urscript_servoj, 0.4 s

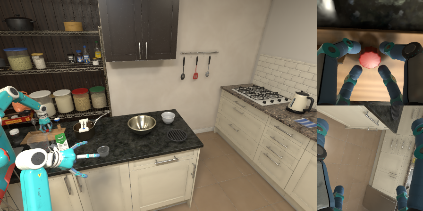R joints 45 23 -17 133 35 -106 84, 461 -119 343, 69 38 -61, 70 -55 45, 126, tips 0 -73 123, 72 0 123, 0 72 123, -72 0 123. L joints 19 100 -84 69 -38 40 -15, 162 759 29, 0 -1 -100, 80 61 -1, 38, tips 0 26 123, 26 0 123, 0 -26 123, -26 0 123. Torso joints 600. Base. Camera 509 -753 886, 40 80 -44, 90 -44 1
servoj([0.7785, 0.3953, -0.2945, 2.3196, 0.6035, -1.8519, 1.4633]) # right
rq_move(0) # right
set_thumb([0.000, -0.073, 0.123]) # right
set_index([0.072, 0.000, 0.123]) # right
set_middle([0.000, 0.072, 0.123]) # right
set_ring([-0.072, 0.000, 0.123]) # right
servoj([0.3264, 1.7520, -1.4728, 1.2020, -0.6551, 0.6981, -0.2617]) # left
rq_move(178) # left
set_thumb([0.000, 0.026, 0.123]) # left
set_index([0.026, 0.000, 0.123]) # left
set_middle([0.000, -0.026, 0.123]) # left
set_ring([-0.026, 0.000, 0.123]) # left
set_torso([0.600])
set_base([0.000, 0.000, 0.0000])

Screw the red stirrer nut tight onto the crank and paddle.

servoj([0.3246, 1.7495, -1.4730, 1.2007, -0.6544, 0.6956, -0.2623]) # left
rq_move(189) # left
set_thumb([0.000, 0.021, 0.123]) # left
set_index([0.021, 0.000, 0.123]) # left
set_middle([0.000, -0.021, 0.123]) # left
set_ring([-0.021, 0.000, 0.123]) # left
set_base([0.000, 0.000, 0.0003])
